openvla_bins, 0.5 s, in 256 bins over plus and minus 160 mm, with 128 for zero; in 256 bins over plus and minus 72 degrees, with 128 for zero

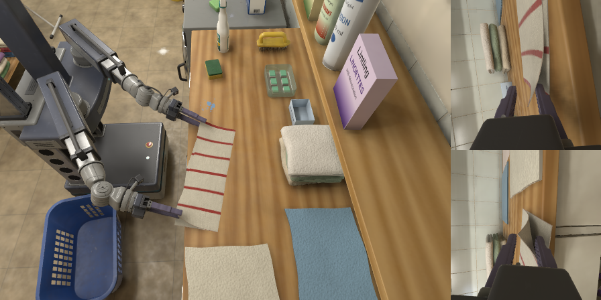R -155 206 874, 94 30 18, -30 44 84, 28. L -92 -107 1063, 90 41 11, -31 45 84, 28. Camera 1769, 0 -52 -86

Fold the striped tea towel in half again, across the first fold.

64 149 122 130 132 141 89 82 139 118 124 130 131 90
